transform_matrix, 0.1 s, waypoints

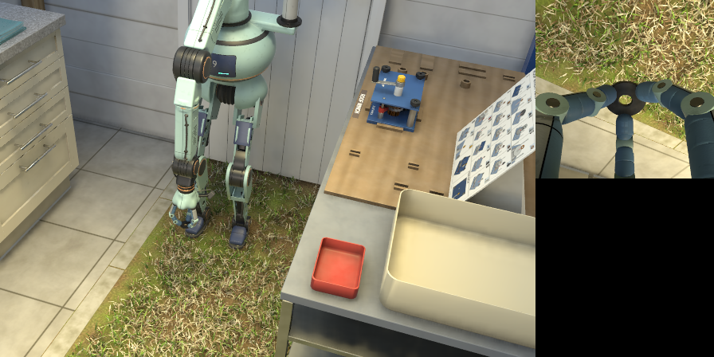R 359 1 353, 0 0 -100, 100 -1 0, 25, tips 0 -18 146, 19 10 146, -20 12 146. Base. Camera 1854 631 1755, -79 -18 -59, -28 96 8
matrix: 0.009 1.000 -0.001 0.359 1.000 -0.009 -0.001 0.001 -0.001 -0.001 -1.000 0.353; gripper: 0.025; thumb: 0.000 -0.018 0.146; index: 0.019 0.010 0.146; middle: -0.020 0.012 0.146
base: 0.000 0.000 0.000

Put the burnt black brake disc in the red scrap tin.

matrix: 0.009 1.000 -0.011 0.360 1.000 -0.009 0.000 0.001 0.000 -0.011 -1.000 0.354; gripper: 0.011; thumb: 0.000 -0.008 0.141; index: 0.003 0.002 0.138; middle: -0.005 0.003 0.138
base: 0.000 0.000 -0.001
